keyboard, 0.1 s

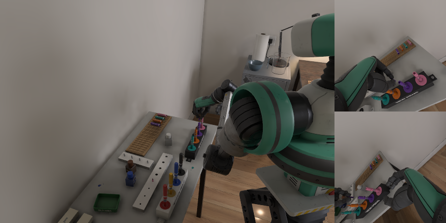R 284 735 1153, -71 30 -64, -51 40 76, 27, tips 15 26 124, 24 68 125, 6 67 125, -10 40 66, -22 39 60. L 157 689 1038, -10 99 3, 93 10 -35, 0, tips 15 -40 125, 16 -56 125, 6 -44 70, -10 -41 63, -21 -40 56. Base. Camera 840, 0 54 84, 100 0 0

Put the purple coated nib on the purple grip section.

-
